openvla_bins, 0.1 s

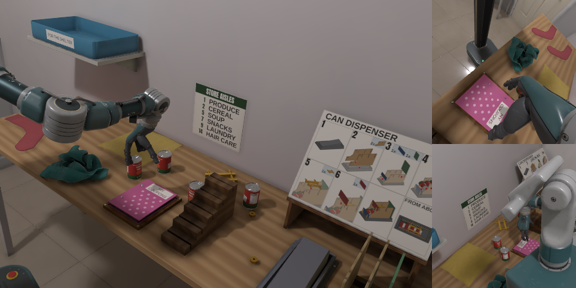R -252 59 1288, 20 95 25, -87 5 49, 96, tips 15 -12 123, 24 106 124, 6 106 125, -10 40 66, -21 39 60. Base. Camera 861, 10 -88 -47

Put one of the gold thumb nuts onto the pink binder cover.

128 128 128 128 128 128 255 128 128 128 128 128 128 128 128 128 128 128 128 128 128 128 131 115 128
